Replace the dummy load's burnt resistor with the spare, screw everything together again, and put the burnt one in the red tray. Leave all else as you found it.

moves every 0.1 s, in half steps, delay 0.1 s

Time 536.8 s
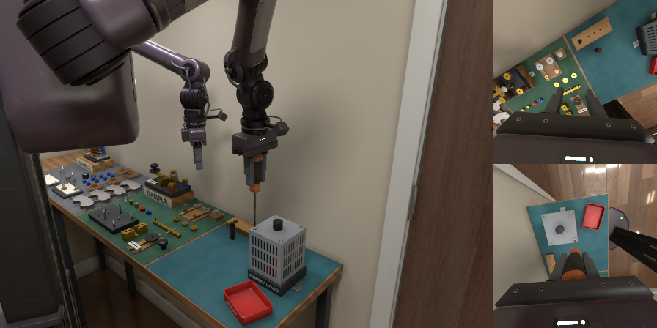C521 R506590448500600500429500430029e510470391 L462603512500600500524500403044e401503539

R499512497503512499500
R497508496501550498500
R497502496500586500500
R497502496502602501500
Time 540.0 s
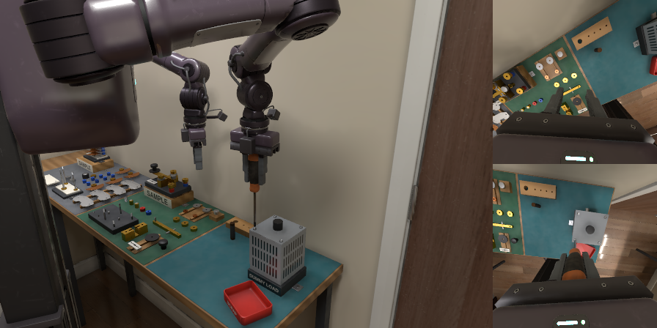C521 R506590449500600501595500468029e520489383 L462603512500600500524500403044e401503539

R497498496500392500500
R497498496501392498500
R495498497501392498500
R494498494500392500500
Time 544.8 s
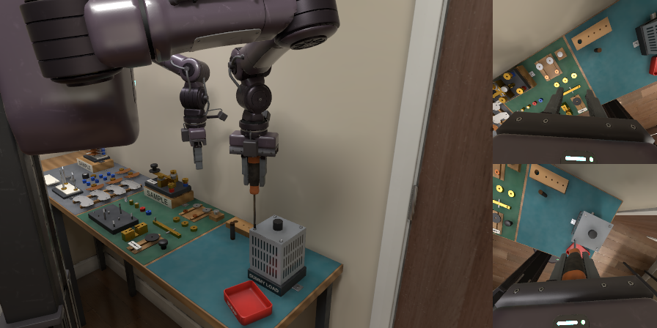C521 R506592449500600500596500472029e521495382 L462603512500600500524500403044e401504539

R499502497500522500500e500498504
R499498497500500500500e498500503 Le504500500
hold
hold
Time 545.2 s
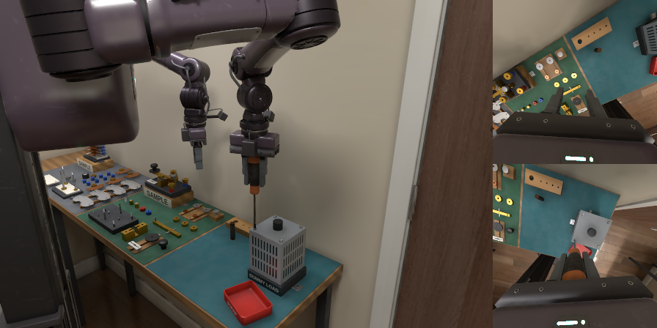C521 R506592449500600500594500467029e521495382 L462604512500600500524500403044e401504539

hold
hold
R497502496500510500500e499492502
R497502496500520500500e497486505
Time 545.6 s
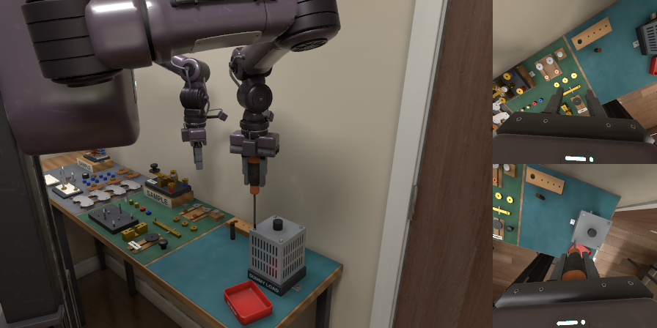C521 R506592449500600500594500466029e521494383 L462603512500600500524500403044e400504539

R497504496500524500500
R499504497500528500500
R499504497502520501500
hold
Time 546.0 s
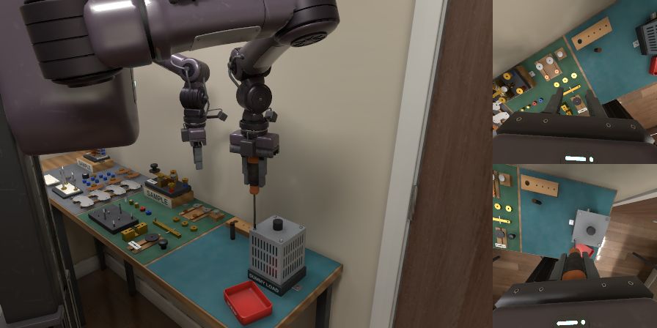C521 R506592449500600500588500453029e521494383 L462603512500600500524500403044e401504539

hold
R497500496500502500500 L512516491500512500486
R497498496500498500500 L525538484500524500500
R499494497 L535554478500534500500
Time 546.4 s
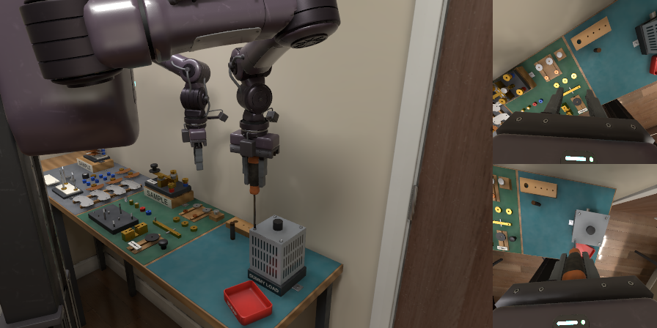C521 R506592449501600500588499453029e521494382 L464606511500600500518500402044e406504539

R499490497499496502500 L544566474500542500500
R497490496500496500500 L549572470501548498500
R497492498501496498500 L549574470501548498500
R497494498500486500500 L546574471501548498500
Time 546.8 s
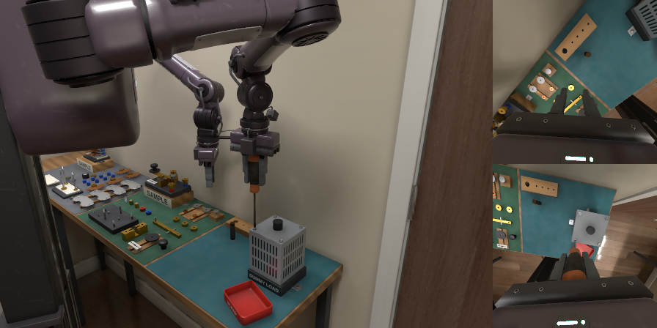C521 R506591449500600500589500455029e521493382 L474622506500600500485500401030e427509538

R497494496500476500500e497488505 L546572471500548500500
R500478491500484500500 L547568473500544500500
R505464482 L544562474499540497500
R516468459 L532548479499532497500e537540475
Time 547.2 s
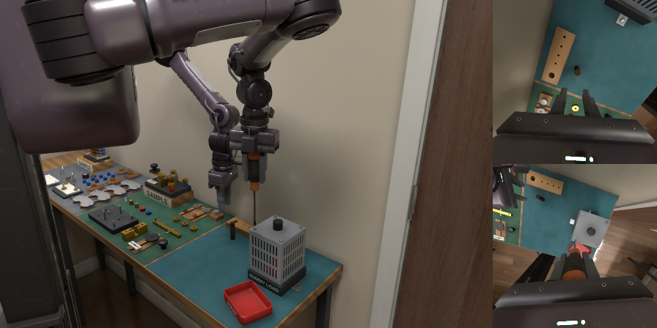C521 R506587448500600500594500466029e521489381 L485638500500600500451500413030e445517531

R527480435 L519530486501522498500
R537490417e513484418 L507514492
R542494407e509484409 L502502497500502500500
R543496402e504492406
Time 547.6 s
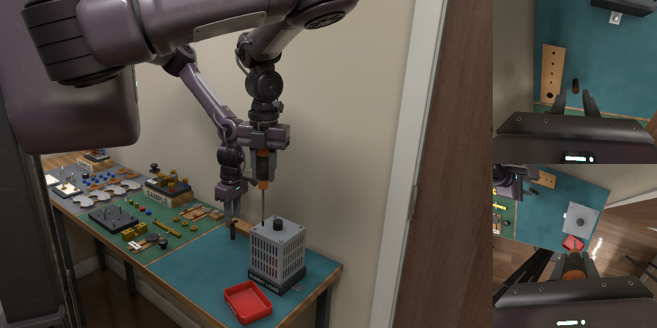C521 R514584434500600500594500465029e524486363 L489645498500600500440500420030e448521529

R543496402500500500500e498496405
R544496401e490494407
R545496402
R544496403
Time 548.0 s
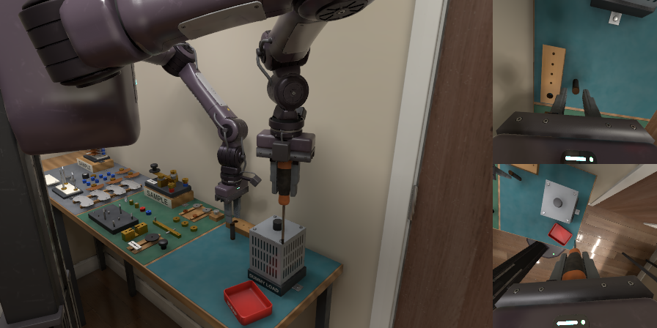C521 R524583412500600501594500465029e521485341 L489645498500600500440500420030e447521529

R544496403
R541496406
R539496414e470500438
R531496432 L498498499
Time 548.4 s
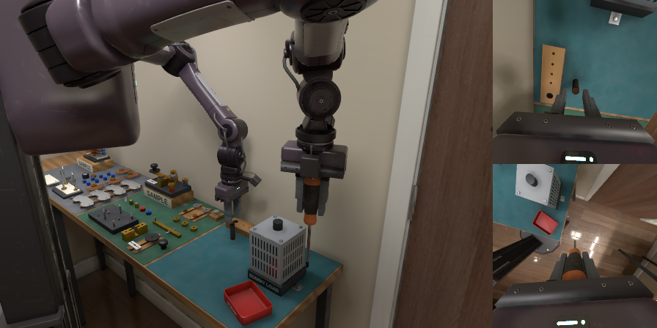C521 R534582391500600501594500465029e515486323 L489644498500600500440500420030e447521529

R520496456
R508498477
hold
hold
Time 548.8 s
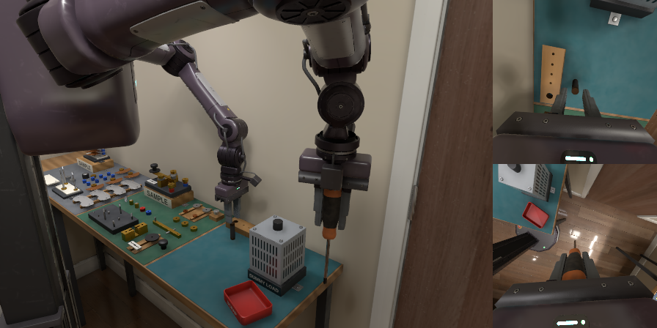C521 R538582382500600501594500465029e512486318 L489644498500600500440500420030e448521529

hold
hold
hold
R497498501
R496498503 L497498501
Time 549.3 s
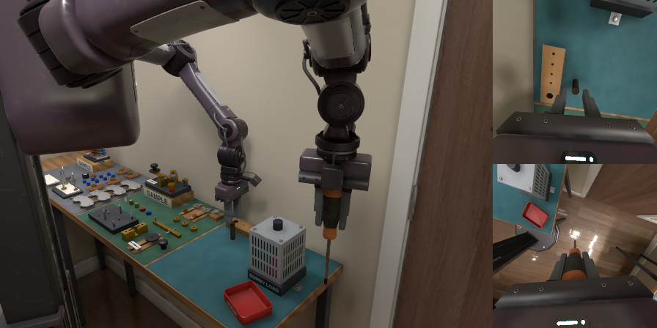C521 R538582383500600500594500465029e512486318 L489644498500600500440500420030e447521529

hold
L497500501
hold
hold
L497512498
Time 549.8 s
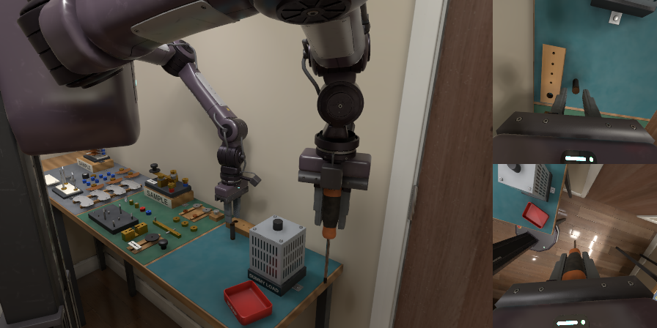C521 R538582383500600500594500465029e512486319 L489644498500600500440500420030e447521529

L497526498
L496526500
L496520500
L498510499
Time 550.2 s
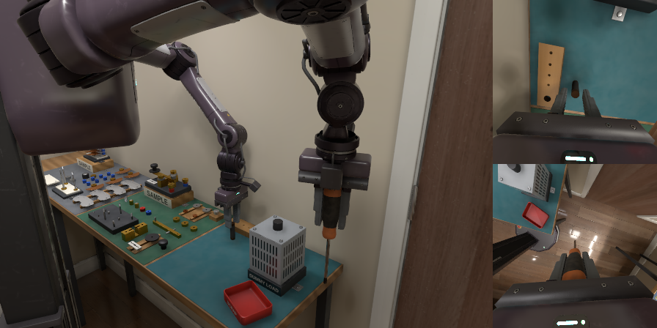C521 R538582383500600500594500465029e512486319 L489650498500600500440500420030e449524528

L497502498500500500470
hold
hold
hold
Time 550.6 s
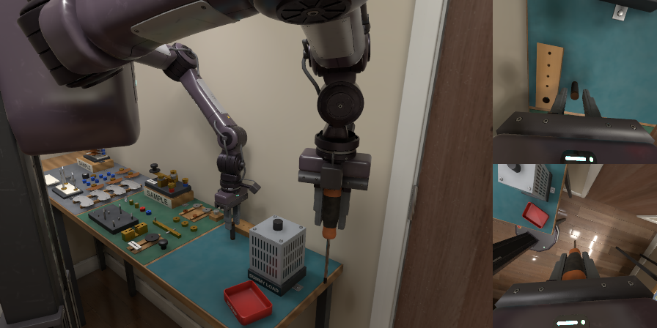C521 R538582383500600500594500465029e512486319 L489650498500600500440500420029e449524527

hold
hold
hold
L500486500500494500500
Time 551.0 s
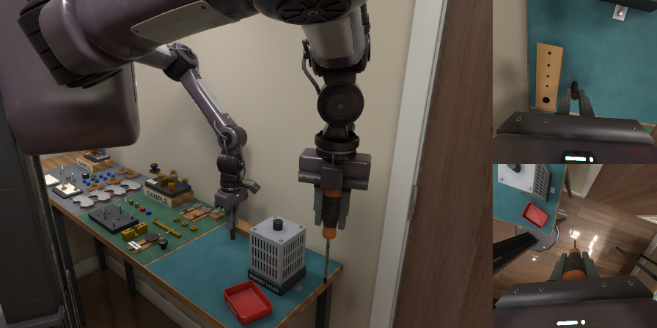C521 R538582383500600500594500465029e512486319 L489650498500600500440500420015e449524527

L499470497500482500500
L500464488499462497500
L501462478499442497500
L504452459495432497500
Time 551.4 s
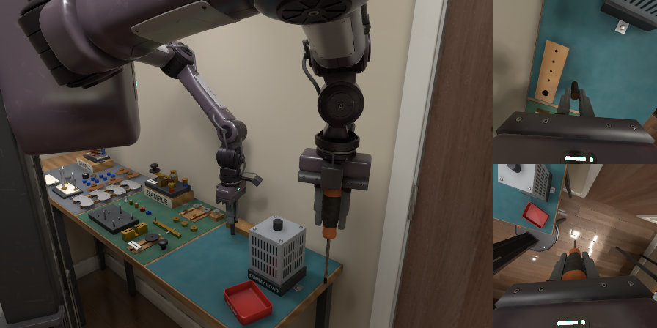C521 R538582383500600500594500465029e512486319 L489643495501600500465500406015e445522530

L508442445492428498500
L510438432492428498500
L511438426492432498500
L512438420489436499500
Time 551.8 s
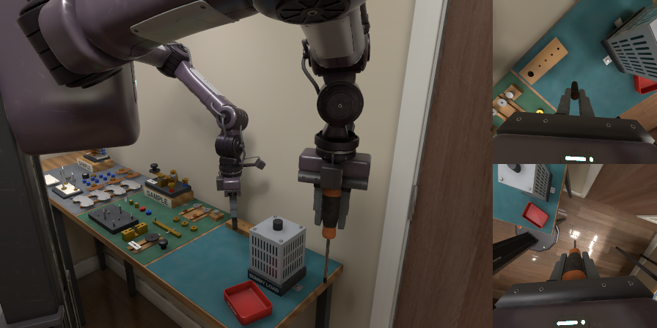C521 R538582383500600500594500465029e512486319 L492630481505600495518494402015e443522531

L513440418487438499500e522500489
L514444416487438499500e529502484
L514448414487438499500e532510479
L513452411486438501500e537512475
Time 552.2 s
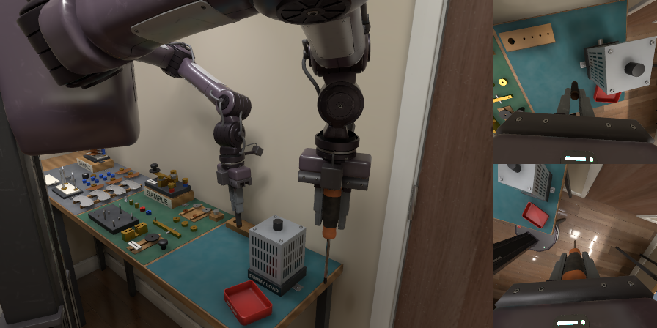C521 R538582383500600500594500465029e512486319 L495617462509599488561485422015e449523528

L514458409485438503500
L516466406483436502500
L515476403482432504500
L515492408480430507500
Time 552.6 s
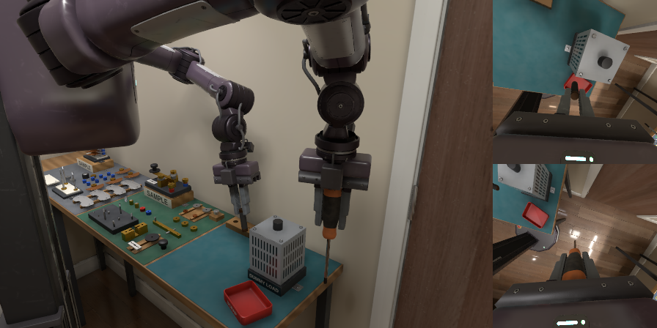C521 R538582383500600500594500465029e512486319 L499610441515597482591479463015e458528520

L513510411477430508500
L512530420479430509500
L510550432481432510500
L506570448481436510500e492554461
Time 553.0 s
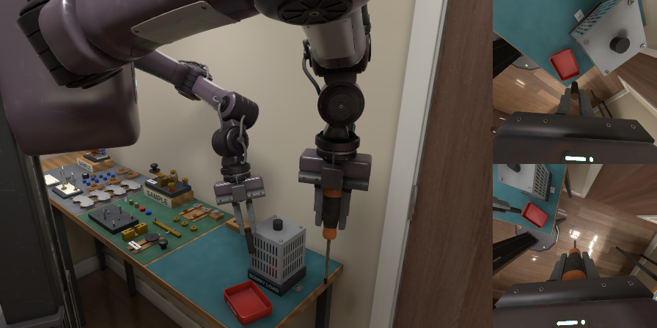C521 R538582383500600500594500465029e512486319 L502616423519595476597485517015e461540509

L504584463483442511500
L503588479485452510500
L499586490491460509500
L497568498494472506500
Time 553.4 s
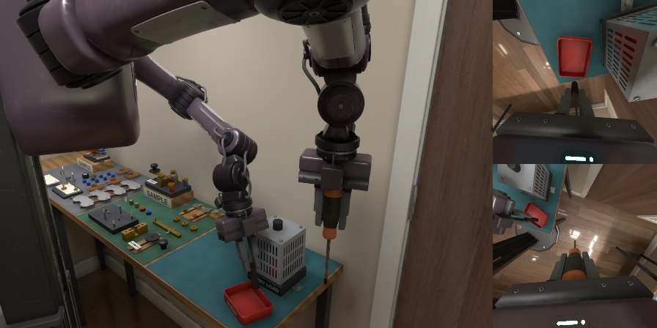C521 R538582383500600500594500465029e512486319 L503636417521594474584497554015e457551502

L497544501495482504500
L499522502
L498506503498498499500
L498498503
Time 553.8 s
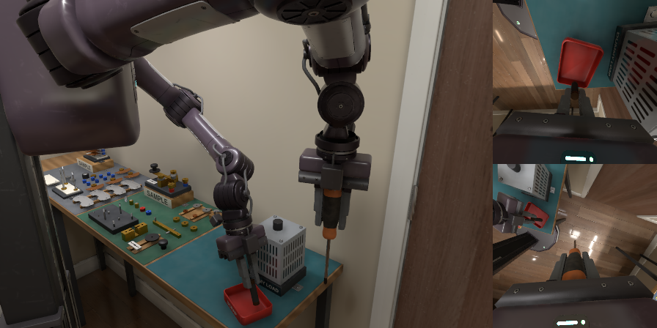C521 R538582383500600500594500465029e512486319 L504642417521594473579500561015e454554500

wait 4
L499498502
hold
hold
hold
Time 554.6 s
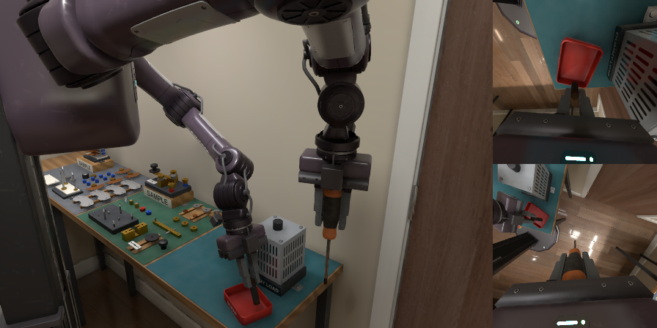C521 R538582383500600500594500465029e512486319 L504642417521594473579500561015e454554501

L496518503500500500508
L496538503
L497538501
L496528503e505502491
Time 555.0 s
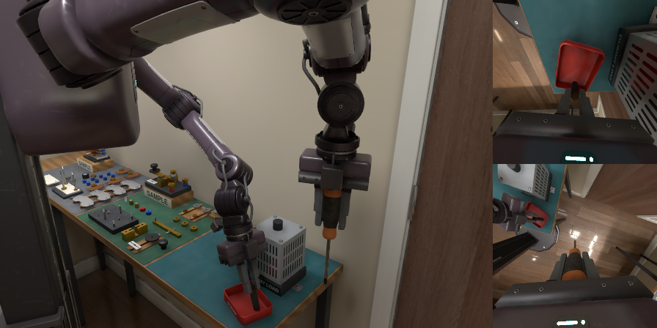C521 R538582383500600500594500465029e512486319 L504648417521594473579500561015e454555499

L491516509
L486508517500498500500
L480514523
L481518526502500501508
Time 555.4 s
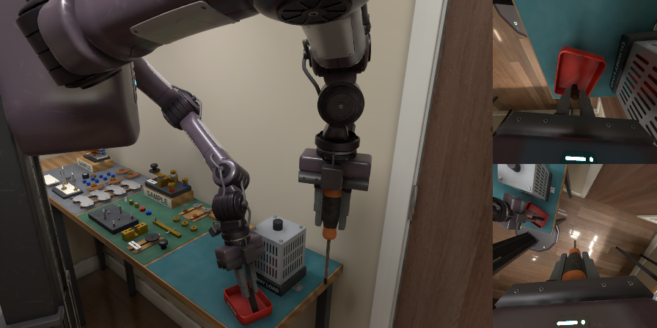C521 R538582383500600500594500465029e512486319 L501651419521594473579500562016e453555501

L483520523
L485520519
L487522516
L488522514
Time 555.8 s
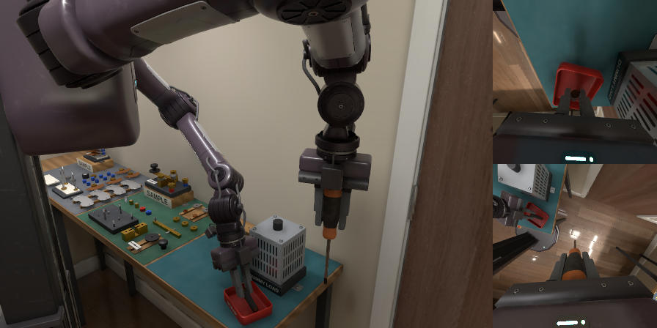C521 R538582383500600500594500465029e512486319 L499655424521594473579500561016e450556502

L490520510
L492516507
L495508504
hold
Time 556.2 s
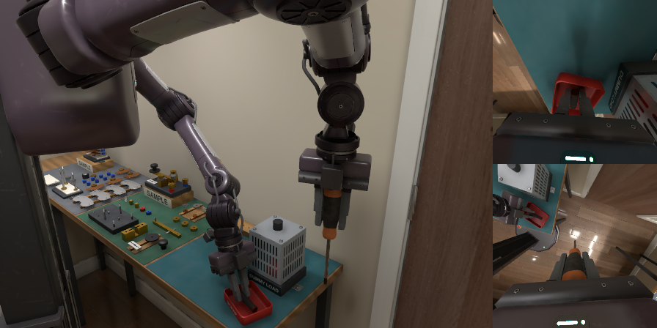C521 R538582383500600500594500465029e512486319 L497659425521594473579500561016e449557502

hold
L497500501
hold
L497500501
L497502501
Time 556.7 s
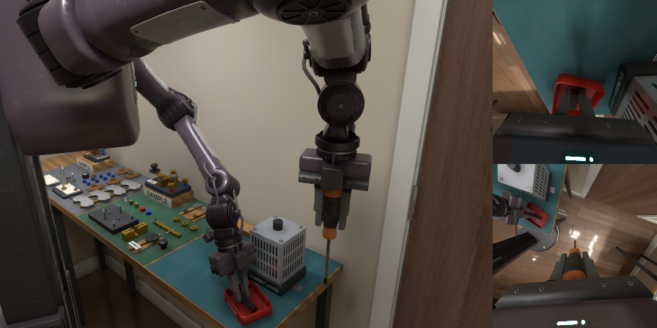C521 R538582383500600500594500465029e512486319 L497659425521594473579500561015e449557502

hold
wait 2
L497498501500500500515
hold
hold
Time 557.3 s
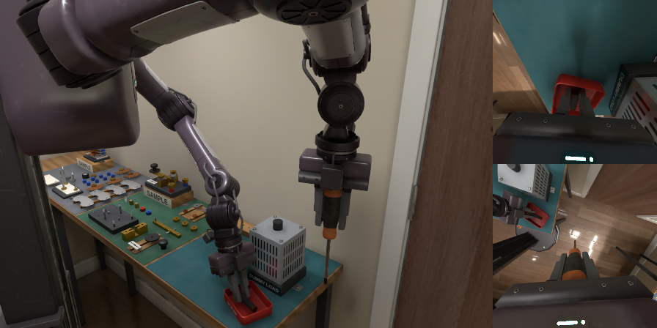C521 R538582383500600500594500465029e512486319 L497659425521594473579500561015e449557502

hold
hold
L497500501
L497486501
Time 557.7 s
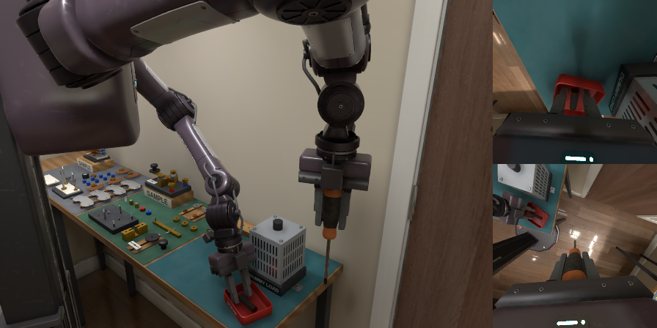C521 R538582383500600500594500465029e512486319 L497659425521594474579500561031e449557502

L497462501
L499438502e505478524
L497420501e507474529
L495422504502508497514e508474527
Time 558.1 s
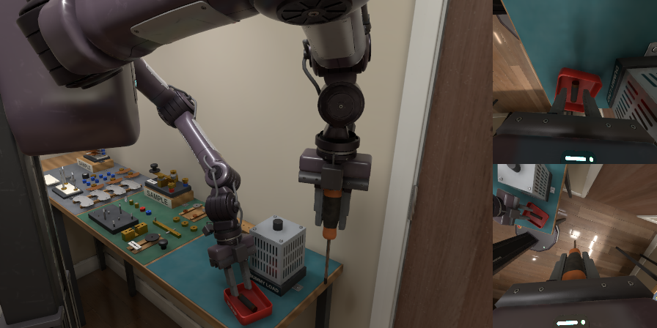C521 R538582383500600500594500465029e512486319 L497649425521594473579500561031e449553507

L495440509506522494500
L490454526511540492500
L477458554517556491500
L468458574517558489500
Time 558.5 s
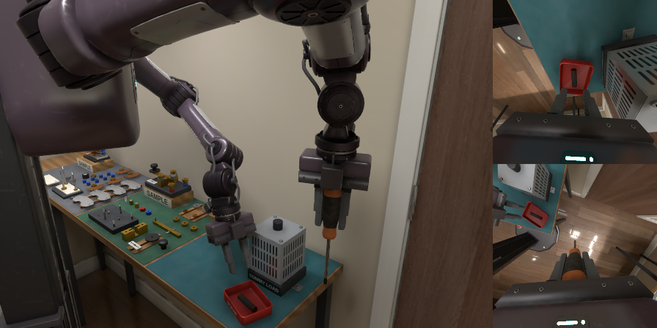C521 R538582383500600500594500465029e512486319 L496636429520595475591492542032e451545515

L462458584518554492500
L460460588516548495500e475438553
L462462589515544497500
L462464589514542499500
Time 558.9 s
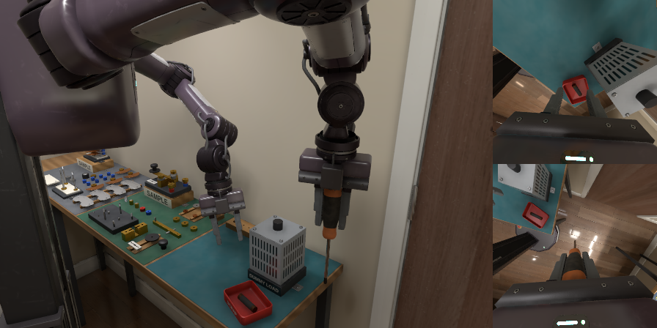C521 R538582383500600500594500465029e512486319 L488627448516597480599484501045e444531527

L462464589513540501500
L461464591513538501500
L461466591513538501500
L461468591512540502500
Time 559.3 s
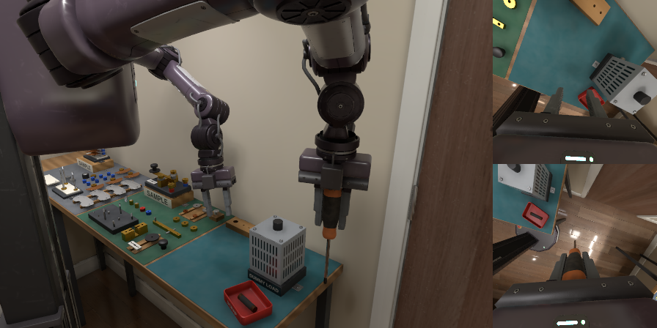C521 R538582383500600500594500465029e512486319 L480619468511598486594485469045e430520536

L462466589512540502500
L462466589512540502500
L462466589511542504500
L461468591511548504500
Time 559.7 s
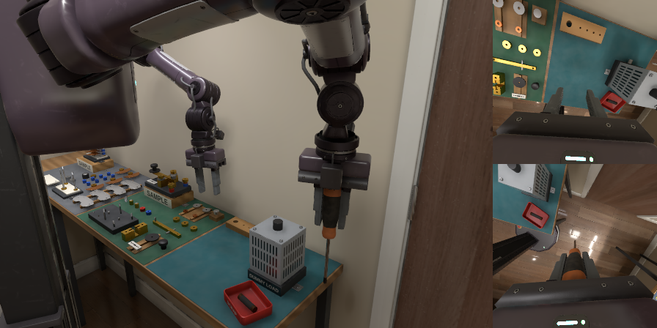C521 R538582383500600500594500465029e512486319 L471612489506600493580491440045e414511539

L462468589511552504500
L464470581509556505500
L469476568507560504500
L481484547505554503500
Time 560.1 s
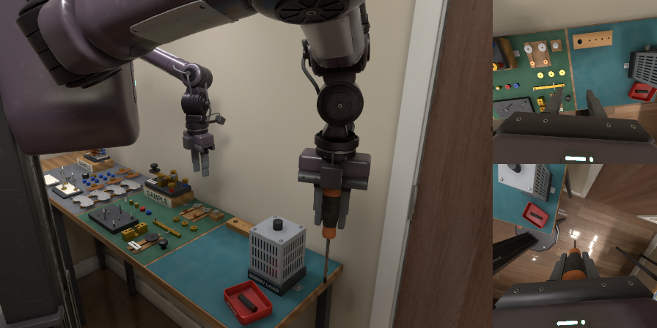C521 R538582383500600500594500465029e512486319 L464605508501600498549498413045e401506539

L490492522503540502500
L496496507502524501500
L497498501502510501500
hold
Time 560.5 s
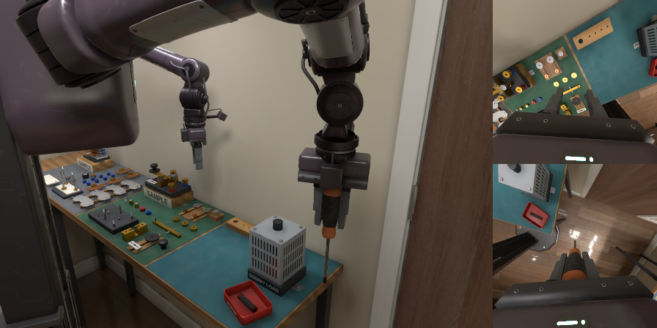C521 R538582383500600500594500465029e512486319 L462603513500600500525500403045e399505538

L497498496
hold
hold
L501500494498502499500
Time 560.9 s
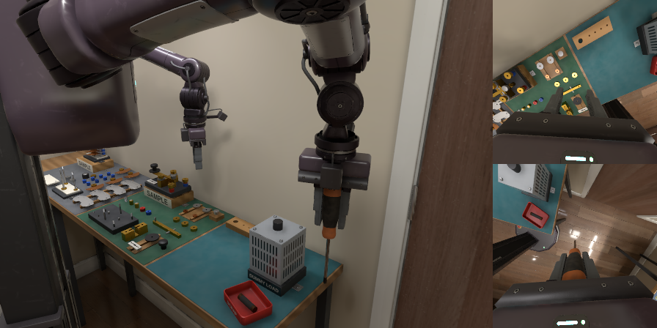C521 R538582383500600500594500465029e512486319 L462603513500600500525500403045e399506538

L504504489494506499500
L508506482489508499500
L512506475485510498500
L516506468481512497500
